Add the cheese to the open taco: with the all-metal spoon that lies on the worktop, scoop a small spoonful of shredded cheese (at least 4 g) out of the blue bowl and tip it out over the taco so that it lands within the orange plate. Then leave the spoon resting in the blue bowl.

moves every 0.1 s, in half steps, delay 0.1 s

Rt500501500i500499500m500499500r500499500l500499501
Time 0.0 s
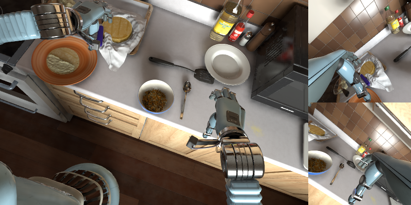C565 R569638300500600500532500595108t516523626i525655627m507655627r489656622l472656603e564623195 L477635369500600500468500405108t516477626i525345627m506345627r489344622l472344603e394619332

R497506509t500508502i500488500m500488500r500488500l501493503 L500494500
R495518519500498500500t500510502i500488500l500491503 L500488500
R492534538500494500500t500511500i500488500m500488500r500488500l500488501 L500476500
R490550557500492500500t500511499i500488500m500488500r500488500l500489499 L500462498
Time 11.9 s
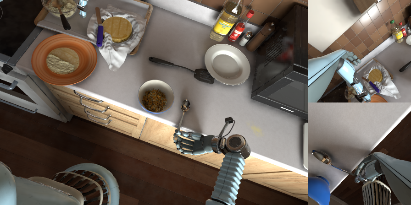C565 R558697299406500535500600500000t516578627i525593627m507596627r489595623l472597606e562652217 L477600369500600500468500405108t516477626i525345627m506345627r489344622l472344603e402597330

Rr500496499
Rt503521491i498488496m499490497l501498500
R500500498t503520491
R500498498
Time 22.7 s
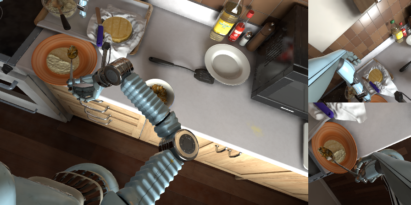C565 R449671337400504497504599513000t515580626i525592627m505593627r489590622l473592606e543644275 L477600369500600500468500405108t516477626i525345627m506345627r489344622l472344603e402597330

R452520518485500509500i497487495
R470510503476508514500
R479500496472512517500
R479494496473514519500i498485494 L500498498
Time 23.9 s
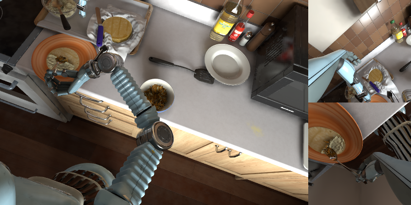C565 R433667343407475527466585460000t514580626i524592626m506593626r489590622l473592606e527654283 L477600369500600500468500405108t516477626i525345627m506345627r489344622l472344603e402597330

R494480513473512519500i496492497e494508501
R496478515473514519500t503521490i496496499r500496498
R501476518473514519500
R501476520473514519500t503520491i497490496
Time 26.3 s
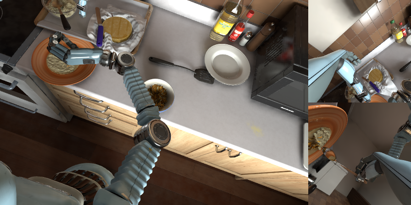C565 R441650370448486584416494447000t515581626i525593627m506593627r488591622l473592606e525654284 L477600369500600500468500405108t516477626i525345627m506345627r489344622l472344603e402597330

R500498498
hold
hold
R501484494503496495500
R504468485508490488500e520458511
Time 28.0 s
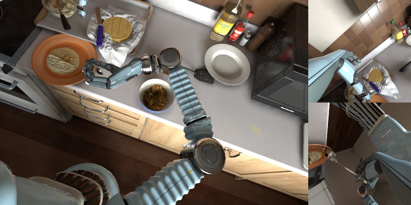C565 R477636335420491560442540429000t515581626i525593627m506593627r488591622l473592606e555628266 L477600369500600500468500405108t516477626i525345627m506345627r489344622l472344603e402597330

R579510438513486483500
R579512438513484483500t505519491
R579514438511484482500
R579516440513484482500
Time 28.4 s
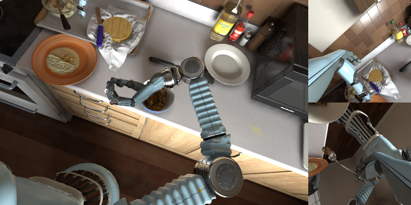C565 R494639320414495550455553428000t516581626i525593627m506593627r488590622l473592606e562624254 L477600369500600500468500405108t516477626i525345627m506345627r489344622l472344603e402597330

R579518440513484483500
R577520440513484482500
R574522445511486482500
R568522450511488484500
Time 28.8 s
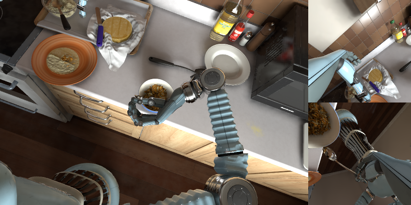C565 R509643308409502541470564430000t516581626i525593627m506593627r488590622l473592606e566619243 L477600369500600500468500405108t516477626i525345627m506345627r489344622l472344603e402597330

R550518463508490488500
R532512476505492493500
R516506489
L500500500
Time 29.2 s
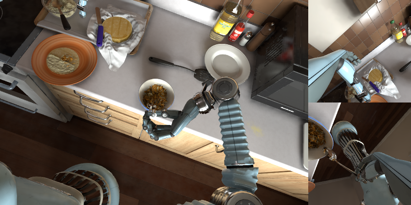C565 R521647299406508534481571432000t516581626i525593627m506593627r488590622l473592606e567617236 L477600369500600500468500405108t516477626i525345627m506345627r489344622l472344603e402597330

R498500500500500498500
R498500500
hold
hold
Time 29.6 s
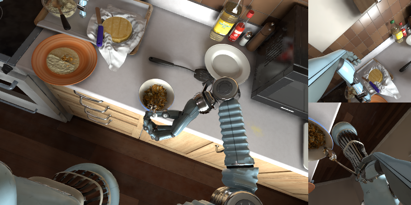C565 R521647299406509534482571432000t516581626i525593627m506593627r488590622l473592606e567617236 L477600369500600500468500405108t516477626i525345627m506345627r489344622l472344603e402597330

hold
R502516510502498502500
R505532519504496501500
R504546526498498502500
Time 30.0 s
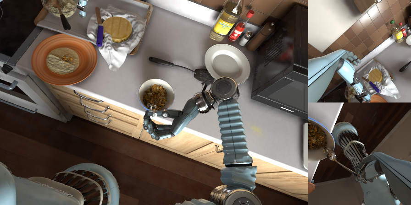C565 R521650300406508533482571432000t516581626i525593627m506593627r488590622l473592606e567618237 L477600369500600500468500405108t516477626i525345627m506345627r489344622l472344603e402597330

R502550526492500503500
R500548522
R501542516498500500500
R501534518502500498500e493510519
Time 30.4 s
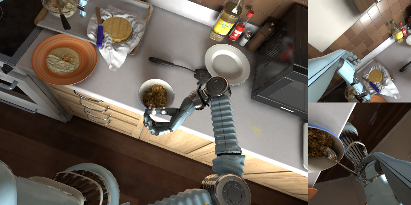C565 R522660306406507532481569430000t516581626i525593627m506593627r488590622l473592606e565624244 L477600369500600500468500405108t516477626i525345627m506345627r489344622l472344603e402597330

R504526522508500497500
R506520521513502496500 L498500500
R505520515517502493500
R501522504525500490500
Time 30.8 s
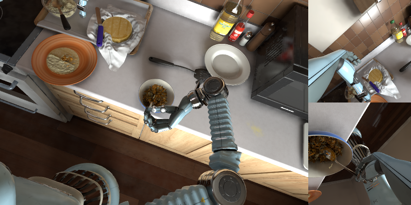C565 R523666310406507533483574435000t516581626i525593626m506593627r488591622l473592606e564627247 L477600369500600500468500405108t516477626i525345627m506345627r489344622l472344603e402597330

R499524494532500488500
R498524488534500488500
R498524488534500488500
R501518494531500491500
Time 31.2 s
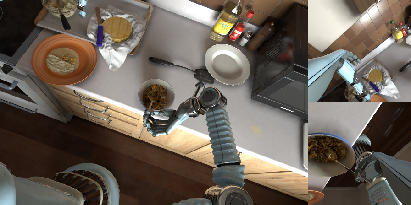C565 R523672309406507534490589455000t516581626i525593627m506593627r488590622l473592606e567626237 L477600369500600500468500405108t516477626i525345627m506345627r489344622l472344603e402597330

R503510495527500491500
R503498493517500493500
R504484489
R507474481494500503500
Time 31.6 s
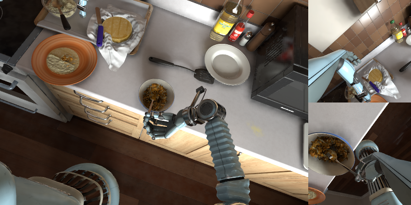C565 R524673308407507536496595471000t516581626i525594627m506593626r488590622l473592606e568623228 L477600369500600500468500405108t516477626i525345627m506345627r489344622l472344603e402597330

R506472475483500507500
R507470481473500509500
R505472491468500512500
R504486499468500512500
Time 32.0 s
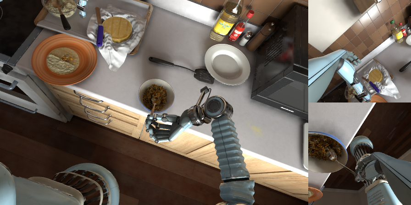C565 R525667303407507535491590457000t516581626i525594627m506593626r488590622l473592606e568621228 L477600369500600500468500405108t516477626i525345627m506345627r489344622l472344603e402597330

R505502505475498508500
R506514511490498504500
R504524513506500499500
R500528512519500495500
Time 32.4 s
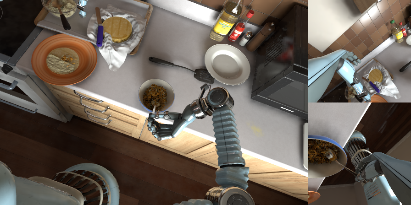C565 R527667305406507533487582444000t516581626i525593627m506593627r488590622l473592606e567624237 L477600369500600500468500405108t516477626i525345627m506345627r489344622l472344603e402597330

R498526511525500490500
R497520507527502489500
R495516505527502491500
R496510503523500492500
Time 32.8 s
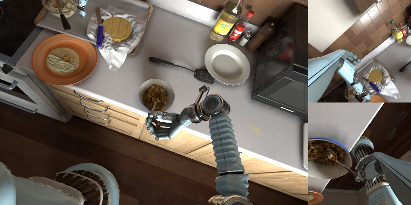C565 R526673307407507535492592462000t516581626i525593627m506593626r488590622l473592606e567625232 L477600369500600500468500405108t516477626i525345627m506345627r489344622l472344603e402597330

R498506502519500493500
R499502504517500495500
R499498504515500495500
R497500505513500496500
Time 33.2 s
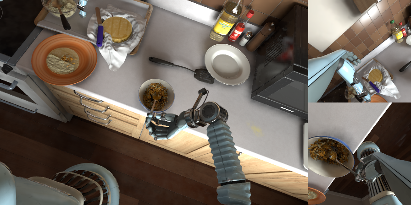C565 R526674308407506536497597475000t516581626i525594627m506593626r488590622l473592606e568624226 L477600369500600500468500405108t516477626i525345627m506345627r489344622l472344603e402597330

R497500505515500495500
R499500504515500495500e501484482
R498500502515500493500
R498500500517500493500
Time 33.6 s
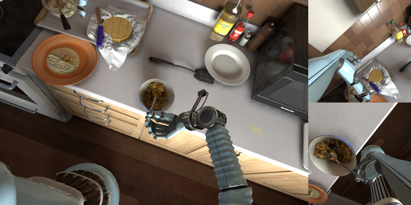C565 R525674309407505536500599486000t516581626i525594627m506593626r488590622l473592606e568621223 L477600369500600500468500405108t516477626i525345627m506345627r489344622l472344603e402597330

R500502498519500495500
R499506496523500492500
R499508494525500492500
R499508494529500491500
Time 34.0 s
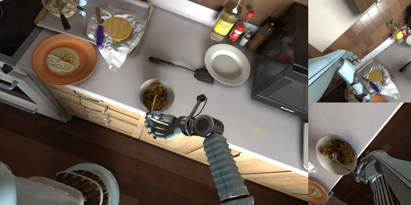C565 R525675309407505537505600500000t516581626i525594627m506593626r488590622l473592606e568618217 L477600369500600500468500405108t516477626i525345627m506345627r489344622l472344603e402597330

R499506494531502489500
R496500490529502489500
R496492487523500492500
R495484485513500496500
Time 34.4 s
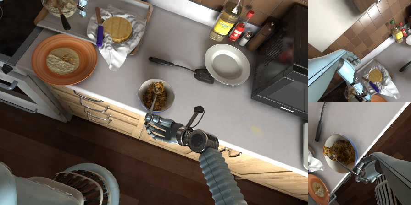C565 R525676307408504538514596524000t516581626i525594627m506593626r488590622l473592606e567613209 L477600369500600500468500405108t516477626i525345627m506345627r489344622l472344603e402597330

R495478485508500499500
R496486490
hold
hold
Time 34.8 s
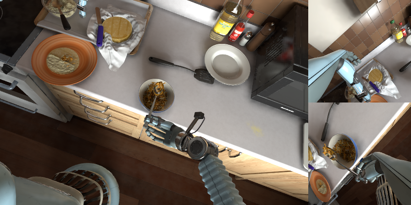C565 R524673305408503539515594529000t516581626i525594627m506593626r488590622l473592606e565607206 L477600369500600500468500405108t516477626i525345627m506345627r489344622l472344603e402597330

hold
hold
hold
hold
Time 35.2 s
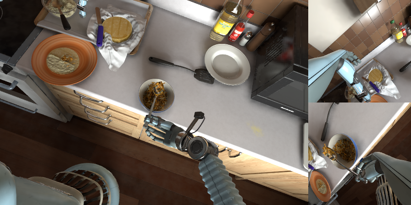C565 R524673305408503539515595529000t516581626i525594627m506593626r488590622l473592606e565607206 L477600369500600500468500405108t516477626i525345627m506345627r489344622l472344603e402597330

R492484499500496500500t503519492i497486494r500497499
R480470501498492500500
R461468511496488501500
R443472522496484501500
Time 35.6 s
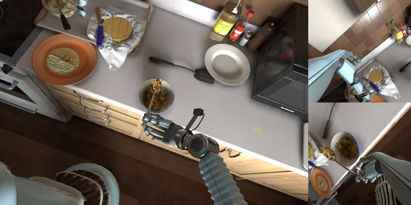C565 R521669305406503535514595528000t516580626i527593627m506593627r488590622l473592606e565606206 L477600369500600500468500405108t516477626i525345627m506345627r489344622l472344603e402597330

R434482530498482500500
R431490534500480500500
R427492537500480500500
R426494539502484500500
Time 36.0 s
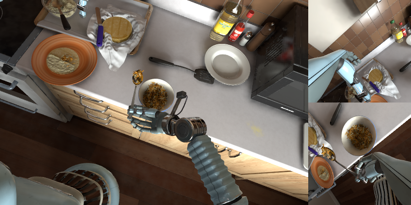C565 R508666310403503523510595528000t516580626i527593627m506593627r488590622l473592606e568617216 L477600369500600500468500405108t516477626i525345627m506345627r489344622l472344603e402597330

R423496538500484502500
R421496538500486502500
R417498539500490500500
R413498537500492498500
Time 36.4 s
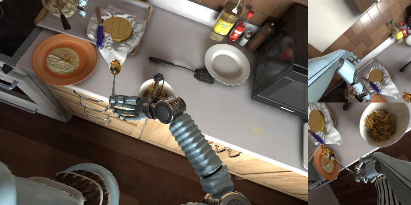C565 R489665320400503509505596529000t516580626i527593627m506593627r488590622l473592606e567628234 L477600369500600500468500405108t516477626i525345627m506345627r489344622l472344603e402597330

R411500538498492498500
R411504538498494500500e466514587
R411508538500496500500e460514584
R411510538500496500500
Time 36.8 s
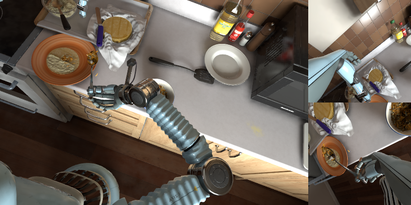C565 R469666328400503503504596528000t516580626i527593627m506593627r488590622l473592606e560633254 L477600369500600500468500405108t516477626i525345627m506345627r489344622l472344603e402597330

R411512538500496500500
R411514538500496500500
R411516538500496500500
R413518537500496500500
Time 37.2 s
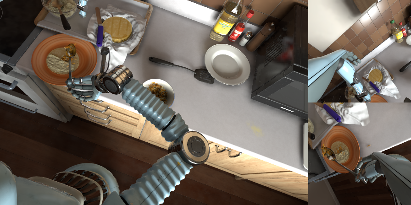C565 R449669337400504499503596527000t516580626i527593627m506593627r488590622l473592606e549637272 L477600369500600500468500405108t516477626i525345627m506345627r489344622l472344603e402597330

R425524535496494501500
R440526529490494502500
R458518513481502507500
R472506501474508513500
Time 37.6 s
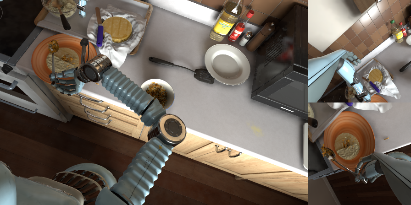C565 R433674343400502494501598521000t516580626i527593627m506593627r488590622l473592606e534641285 L477600369500600500468500405108t516477626i525345627m506345627r489344622l472344603e402597330

R479496496472512513500
R481492497470514513500
R482488499470514513500
R484484501470514513500
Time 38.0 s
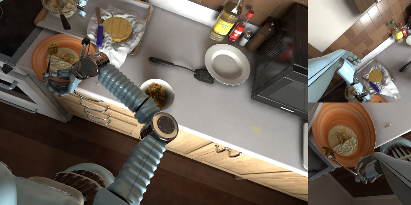C565 R428672343400491504491600499000t516580626i527593627m506593627r488590622l473592606e529644287 L477600369500600500468500405108t516477626i525345627m506345627r489344622l472344603e402597330

R486482502470512513500t504520491i495486494r501497499e485498509
R489484506469510511500
R491482508470512513500
R492480510470512513500
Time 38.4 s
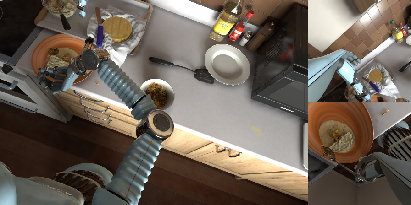C565 R425668345403484516481595476000t517580626i527593627m506593627r489590622l473592606e525644289 L477600369500600500468500405108t516477626i525345627m506345627r489344622l472344603e402597330

R494478513470512513500
R495478515470512515500
R497474519470512515500
R498472521470512515500
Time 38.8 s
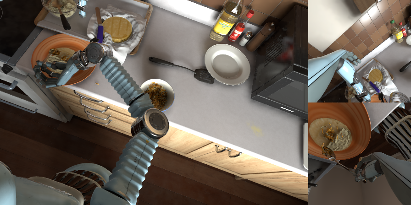C565 R424663349407479530467584457000t517580626i527593627m506593627r489590622l473592606e522645290 L477600369500600500468500405108t516477626i525345627m506345627r489344622l472344603e402597330

R500472524470512513500
R500472524470512513500
R503472528470512513500
R503476530470512513500
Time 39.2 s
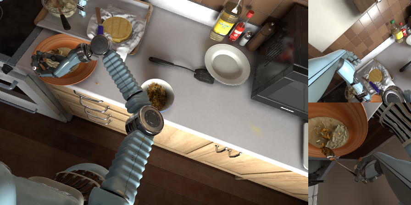C565 R424657355413478544454568442000t517580626i527593627m506593627r489590622l473592606e517645292 L477600369500600500468500405108t516477626i525345627m506345627r489344622l472344603e402597330

R505478532470512513500i494485494r500498499
R507480531470512515500
R508482533470512515500
R508484533472512513500
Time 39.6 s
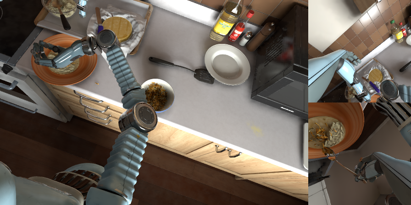C565 R426653363419481556442546433000t517580626i526593627m506593627r489590622l473592606e512644294 L477600369500600500468500405108t516477626i525345627m506345627r489344622l472344603e402597330

R507488529475510510500
R508492521481508509500
R504496511490506504500
R501498504498502500500
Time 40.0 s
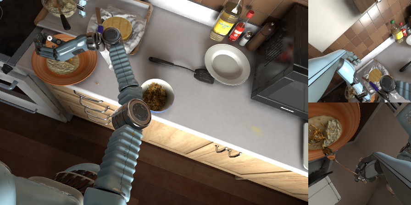C565 R428651369425486564435530430000t517580626i526593627m506593627r489590622l473592606e507642296 L477600369500600500468500405108t516477626i525345627m506345627r489344622l472344603e402597330

R500498500500500500500
hold
hold
hold
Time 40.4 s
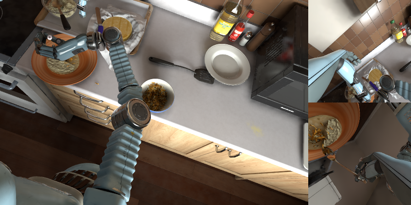C565 R428650369425486564435529430000t517580626i526593627m506593627r489590622l473592606e507642296 L477600369500600500468500405108t516477626i525345627m506345627r489344622l472344603e402597330

hold
R503484491503498495500
R509468484508494490500
R527456469514490485500
R547456455515488483500e567466486
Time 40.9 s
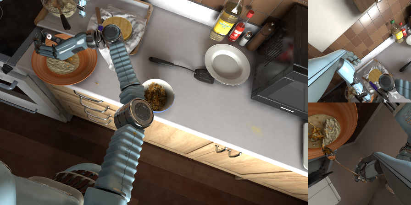C565 R429647368423487562437534430000t517580626i526593627m506593627r489590622l473592606e510640296 L477600369500600500468500405108t516477626i525345627m506345627r489344622l472344603e402597330

R566466448513490483500e583466475
R577476442512490488500e588472467
R583484439510492490500e586482457
R585488441508492490500e577488452
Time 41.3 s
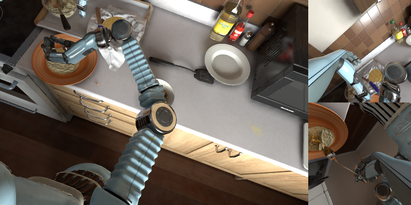C565 R440640358418490556446547430000t517581626i526593627m506593627r489590622l473592606e527634291 L477600369500600500468500405108t516477626i525345627m506345627r489344622l472344603e402597330

R587490440507492491500e568490450
R587494440507492493500e565492444
R587496440509492492500
R587498440509494492500
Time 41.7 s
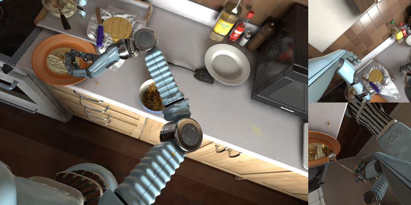C565 R461638343414493551454556431000t517581626i526593627m506593627r489590622l473592606e544631279 L477600369500600500468500405108t516477626i525345627m506345627r489344622l472344603e402597330

R587502440508494490500
R589506440508492490500
R587508440508490490500
R587510440510490488500
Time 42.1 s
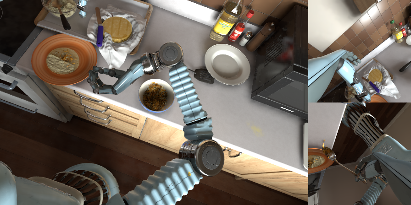C565 R478638331412495548460563433000t517581626i526593627m506593627r489590622l473592606e556629265 L477600369500600500468500405108t516477626i525345627m506345627r489344622l472344603e402597330

R587510440510492488500
R587512440510492488500t503519491i495484493m499493498
R587514442510490488500
R585516443510490488500
